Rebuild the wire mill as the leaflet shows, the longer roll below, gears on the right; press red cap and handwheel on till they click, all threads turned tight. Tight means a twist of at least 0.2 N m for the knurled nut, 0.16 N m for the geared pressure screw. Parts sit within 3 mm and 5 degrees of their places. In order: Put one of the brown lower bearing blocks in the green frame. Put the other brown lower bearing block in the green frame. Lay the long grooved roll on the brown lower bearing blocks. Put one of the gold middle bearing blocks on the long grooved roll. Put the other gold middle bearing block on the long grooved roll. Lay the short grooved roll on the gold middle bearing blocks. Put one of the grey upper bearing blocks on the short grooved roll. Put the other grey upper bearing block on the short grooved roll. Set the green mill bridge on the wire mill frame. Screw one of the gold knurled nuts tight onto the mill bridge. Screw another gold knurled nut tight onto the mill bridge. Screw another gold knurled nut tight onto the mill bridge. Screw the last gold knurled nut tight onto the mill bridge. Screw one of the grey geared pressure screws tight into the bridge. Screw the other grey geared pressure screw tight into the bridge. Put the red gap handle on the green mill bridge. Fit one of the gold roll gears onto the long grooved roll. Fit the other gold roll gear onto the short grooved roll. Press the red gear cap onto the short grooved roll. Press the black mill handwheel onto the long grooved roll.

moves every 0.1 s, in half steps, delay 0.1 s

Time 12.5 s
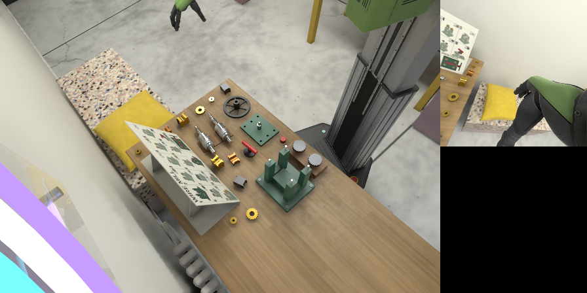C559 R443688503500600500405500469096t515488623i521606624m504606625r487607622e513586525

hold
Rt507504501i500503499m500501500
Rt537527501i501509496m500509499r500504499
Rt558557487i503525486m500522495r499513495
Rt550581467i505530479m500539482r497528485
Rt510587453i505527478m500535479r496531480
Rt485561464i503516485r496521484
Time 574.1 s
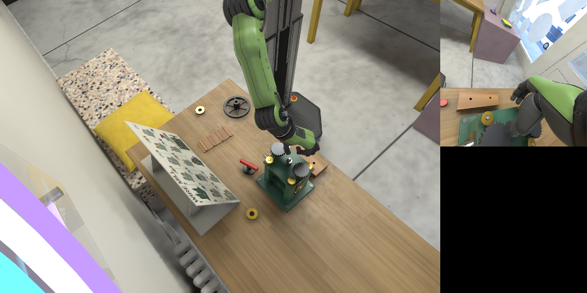C559 R533710361493599493600507499045t511522624i524582625m506582625r490540566e498615416

R458502503504498495500t502489501
R460502519508496491500t505488501
R470502531512494489500t509490501
R486500540515494489500t511495501
R503498542515494489500t510499501
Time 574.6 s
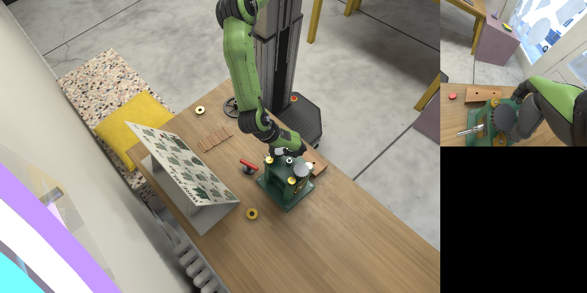C559 R524710362497600496600503502060t508508624i524582625m506582625r490540566e493619418

R520498535512496493500t507503500
R533500525507498496500t504506500
R539500512t501509500
R542500501495502503500t498511500
R540498486491504508500t495512500
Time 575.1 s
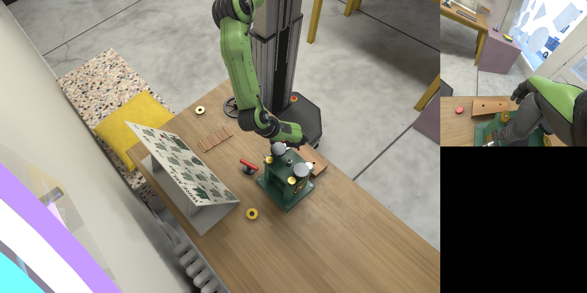C559 R529710370503600504600497504063t524504624i524582625m506582625r490540566e492618418

R531498470485504511500t493511500
R516500460485504511500t491506500
R498502457487504510500t489500501
R481502463491504508500t489496501
R467502475493502504500t492493501
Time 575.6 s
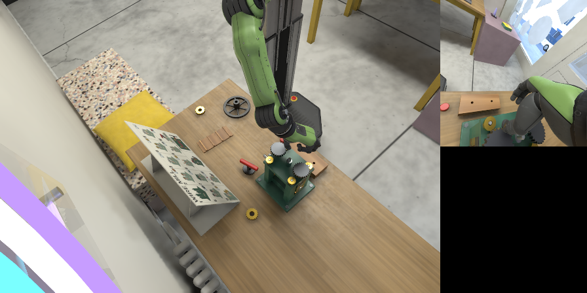C559 R535710363494600494600506500047t518521624i524582625m506582625r490540566e498615416

R459500489498500501500t495489500
R455500503504498495500t500488500
R459502517508496491500t504488500
R469502530512496489500t507490501
R485500539513494490500t510495501
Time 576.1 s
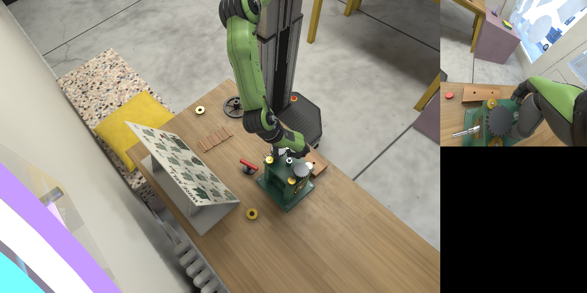C559 R525710360495600494600505501056t505511623i524582625m506582625r490540566e494618417

R503498542513494490500t510499501
R520498535512496493500t508503500
R531500526509498495500t505507500
R539500512502500499500t502510500
R543500498495502503500t499511500
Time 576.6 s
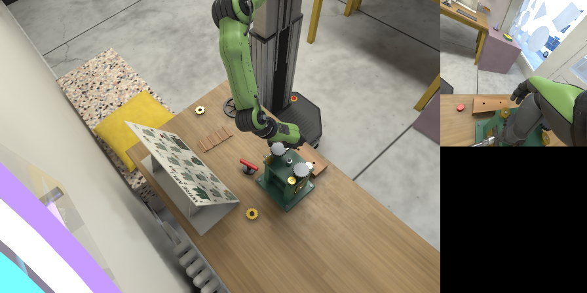C559 R526710370503600504600497505065t519502624i524582625m506582625r490540566e491619419

R539498484491504508500t495512500
R530498469485504511500t493510500
R515500459484504512500t491505500
R498502457485504511500t489500500
R481502463491504508500t490496500
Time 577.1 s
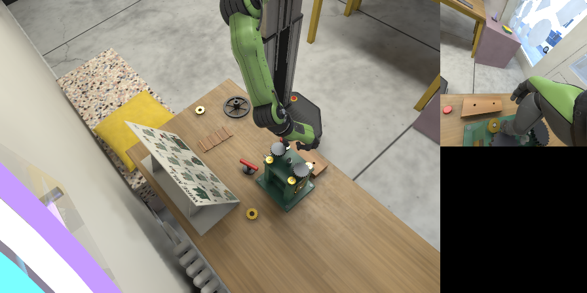C559 R535710365496600496600504501048t521519624i524582625m506582625r490540566e496615416

R466502473494502506500t492492501
R457500486498500501500t496489501
R454502501503498494500t500487501
R459502517508498491500t504488501
R469502530512496489500t508490501
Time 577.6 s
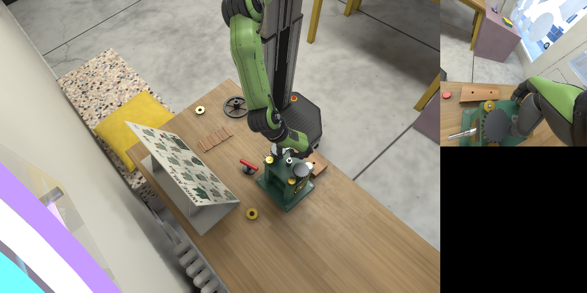C559 R527710359493599492600507500052t506515624i524582625m506582625r490540566e496617416

R487498538513494490500t510495501
R504498539513494490500t509500500
R520498535512496493500t506504500
R530500524509498495500t504507500
R537500511502500499500t501509500
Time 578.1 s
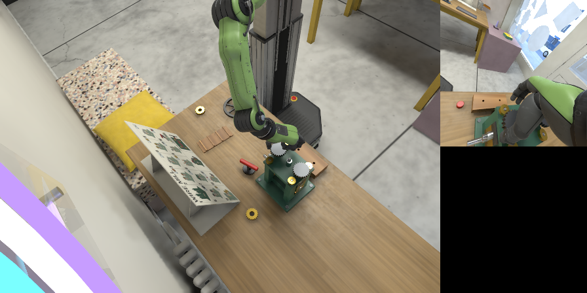C559 R526710369503600504600497505066t518502624i524582625m506582625r490540566e491619419

R542500497495502503500t499511500
R540500481489504509500t495512500
R532498468485504511500t493511500
R519500468487504510500t490506500
R504502479t489501500
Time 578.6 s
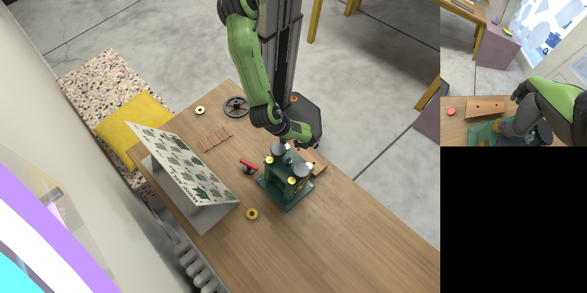C559 R534710367498600498600502502051t523516624i524582625m506582625r490540566e495616417

Rt492498500
Rt494495500
Rt496492500
R499500498t498491501
R494502485495502503500t500489501
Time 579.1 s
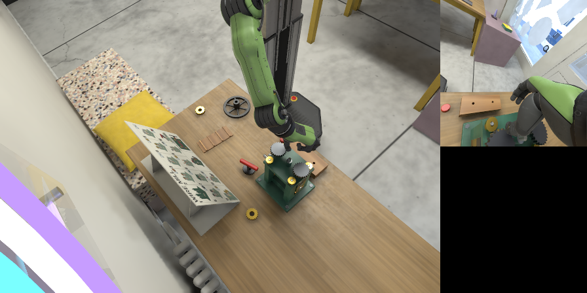C559 R535710365496600496600504501048t511519624i524582625m506582625r490540566e497615416

R486502471492504507500t501489501
R473502469492504507500t502488500
R464502477t502485500
R454502492501500497500t504484500
R452502509506498494500t507485500
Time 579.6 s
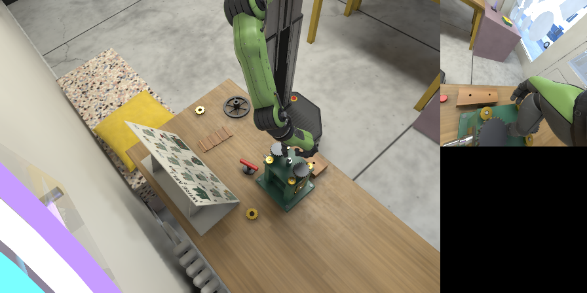C559 R532710359491599491600509499051t509517624i524582625m506582625r490540566e498615416

R461502525510496490500t509489500
R476500535514494488500t510496500
R495500535515494489500t506502500
R508500534514496492500t500508501
R523500528509496495500t497509501
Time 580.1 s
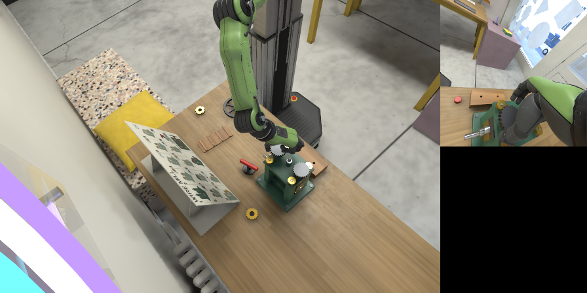C559 R523710365500600500600500503066t518502624i524582625m506582625r490540566e491620418

R533500520503498498500t496510500
R540498509498502501500t496513500
R544498493491504505500t494515500
R539498475487504510500t492515500
R526498462484504512500t489510499
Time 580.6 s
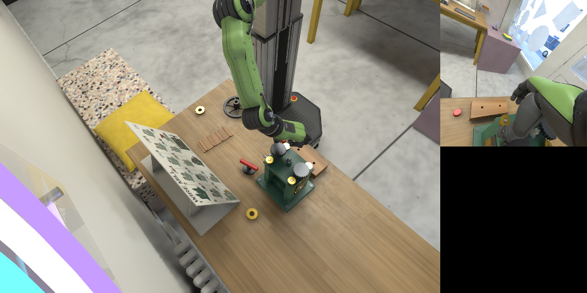C559 R531710370502600503600498503058t523509624i524582625m506582625r490540566e493618418

R505502458484504512500t488502499
R490502462488504511500t493498500
R477498472491504508500t497495500
R467498482t499493501
R460500495501500497500t502491501
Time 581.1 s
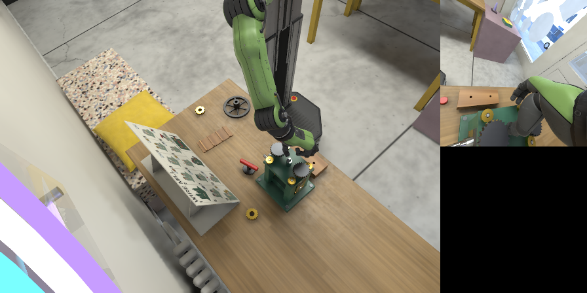C559 R532710360491599491600508499048t509520623i524582625m506582625r490540566e498616416

R458504508506498494500t505490501
R464504521510496490500t508490501
R474502536514494488500t510493501
R494498541515494489500t511497501
R511498540514494492500t510502500
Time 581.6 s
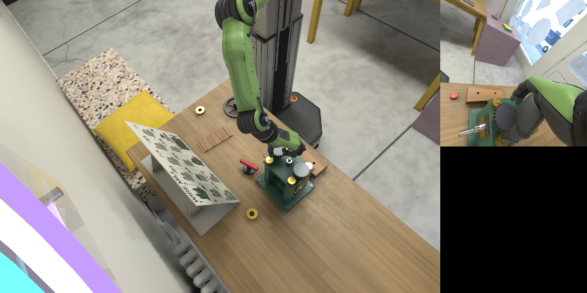C559 R523711363498600497600502502061t509507624i524582625m506582625r490540566e492619418

R527498531510496494500t507504500
R535500521t504507500
R541500506500500500500t500509500
R543498494493502504500t496511500
R536498479488504507500t494510500
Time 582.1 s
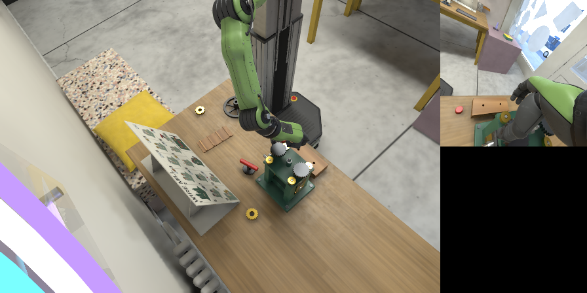C559 R529711370502600504600498504063t524505624i524582625m506582625r490540566e492619418

R528498468485506511500t489508500
R509500460485506513500t490502500
R492502458486504512500t488498500
R475502468492502507500t490494500
R465502479497500502500t492491501
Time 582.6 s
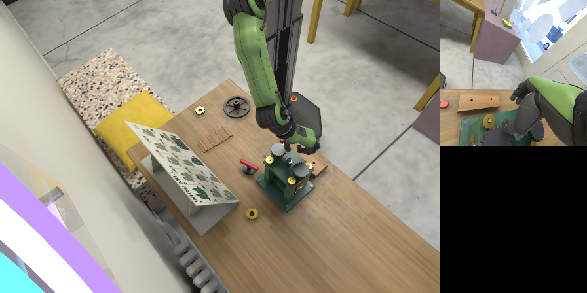C559 R534710362492599492600508499046t518521623i524582625m506582625r490540566e498615416

R457502493501500497500t496488501
R454502508505498493500t501487501
R463500524510496490500t505490501
R477500536512494489500t508493501
R494498538513494490500t508497500
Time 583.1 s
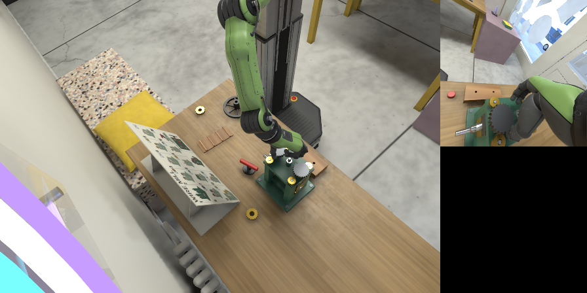C559 R524711361496600495600505501059t507508624i524582625m506582625r490540566e494619417

R510498538513494490500t507501500
R526500529510496494500t506504500
R534500519505498497500t504508500
R541500506498500501500t501510500
R542498492493504504500t498512500
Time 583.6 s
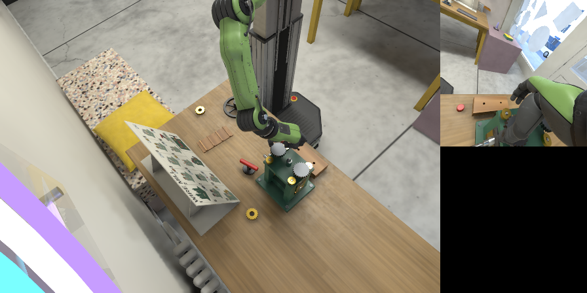C559 R527711370502600504600497505066t520502624i524582625m506582625r490540566e491619418

R537498476489506509500t494512500
R527498463485506511500t492510500
R510502457485504513500t490505500
R491504457488504511500t489499500
R474502467491502508500t491495501
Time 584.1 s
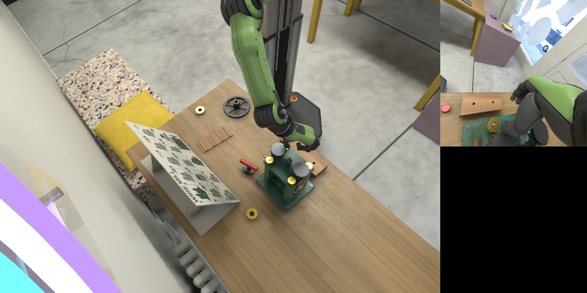C559 R535711364494600495600506500047t519520624i524582625m506582625r490540566e497615416

R462500478t493492501
R455500494501500497500t498489501
R456502507505498493500t502487501
R464502521510496490500t506487501
R474502531512496489500t510490501
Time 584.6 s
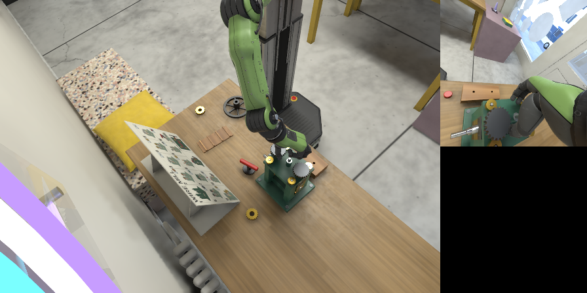C559 R526710360493599492600507500052t504516624i524582625m506582625r490540566e495617417

R479500524509498492500t511496500
R478498510505498497500t509501500
R482500501496488498500t504504500
R488502500489478497500t500505500
R493500500492482498500t498504500
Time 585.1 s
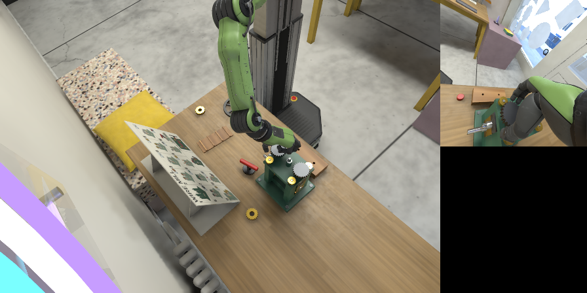C559 R520711364500600497600501506061t517507624i524582625m506582625r490540566e490621419

Rt498503500
hold
R503500501500500500500
hold
R500500500495490499500
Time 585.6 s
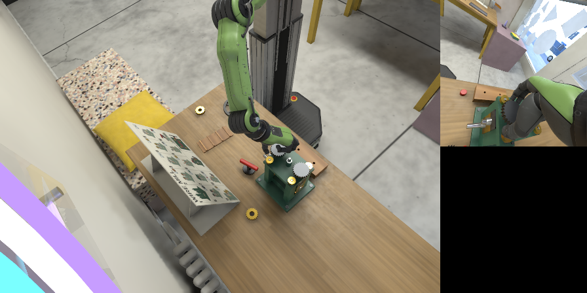C559 R519711364501600493599500514056t515511624i524582625m506582625r490540566e490621419

R498500501489480497500
R499500503492482498500
R501500502
hold
R502500499500500500500
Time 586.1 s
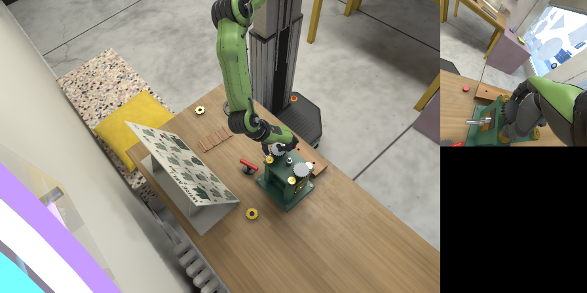C559 R519711364503599488597500524056t515511624i524582625m506582625r490540566e490621419

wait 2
R500500500t500503500i500497500m500496500
Rt500512500i500488500m500488500
Ri500488500m500488500
Rt500511500i500493500m500495500
Rt500503499i499498499m500498498
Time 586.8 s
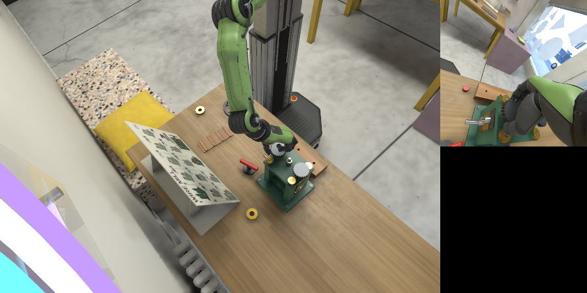C559 R520711364503599488597500524043t515517625i524575626m507575626r490540566e490621419

Rt501511498i499496499m500495498r500500497
Rt501517496i499492498m499492497
R502500499504508500500t501515497r500500497
R502500499508518502500t501517497i499489498m500489497r500500497
R502498496511522503500t502517497
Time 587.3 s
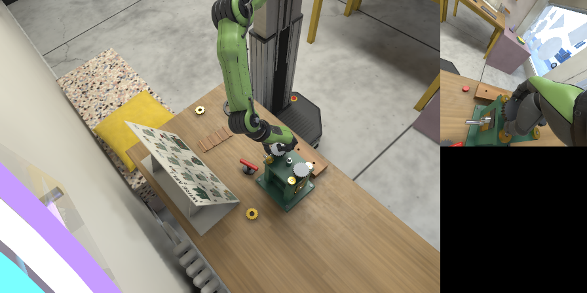C559 R519711364503599489598500522042t514519624i524576625m506576625r490540563e490621419

R502498496511522503500r500500497
R501500497512522500500t504517497i498491499m499490498r500501497
R501500497511524498500
R500500496511524498500
R500500496512522500500t505518497r500501498
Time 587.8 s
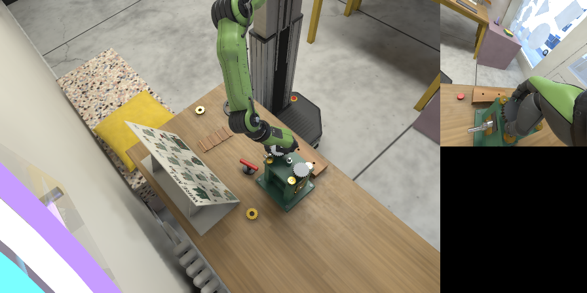C559 R520711364500600499600500502042t513518624i524574626m507575625r490541558e490621419

R500500496510522501500
R501500497509524499500
R499500498511524498500t506518497r500501499
R499500498511524498500
R499500498510524497500
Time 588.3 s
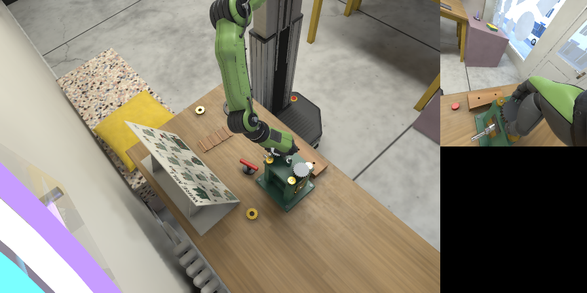C559 R520711364502600510598500479041t512518624i524575626m506575625r490543556e489622420

R499500498510524497500
R499500498510524497500t508518497
R499500498510522497500
R500500500506514499500
R501500502502506499500
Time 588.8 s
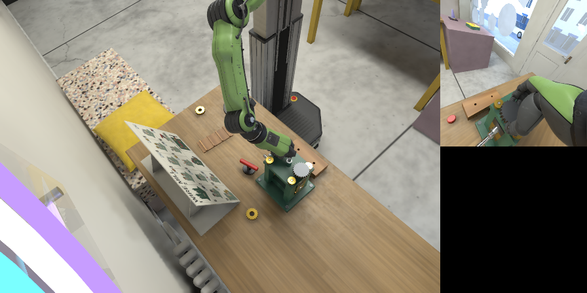C559 R520711364507598517592500462041t512518624i524575626m506574625r490543556e487623421

R501500502500504500500t509518497i498490498
hold
Rt508514497i499492498m499493498
Rt503506500i500497500m500497500
Rt500499500i500501500m500501500
Rt500498500i500502500m500502500
Rt500497500i500503500m500503500
Rt500496500i500504500m500504500
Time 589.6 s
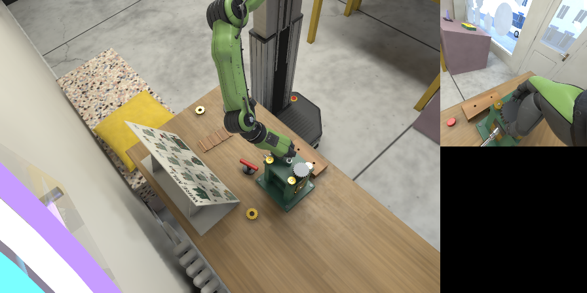C559 R520711364508598518591500459045t512516624i524576626m507576626r490543556e487623421

Rt502494500i500507500m500508500r500498504
Rm499508500r500499505
Rt502497500m499507500r500499506
Rt502499500i500501500m499504499r500499506
R500500500498498501500
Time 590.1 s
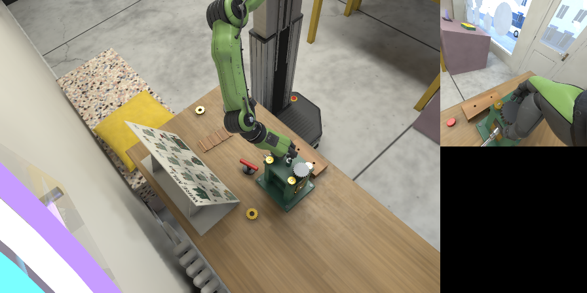C559 R520711364508598518591500459059t514510624i524583626m506585626r490542561e486623421

R499498503492486502500r500499503
R500498504487470505500m500500501
R503498505484462505500m500498501r500500501
R502500503484460505500m500497500
R502500503483462503500
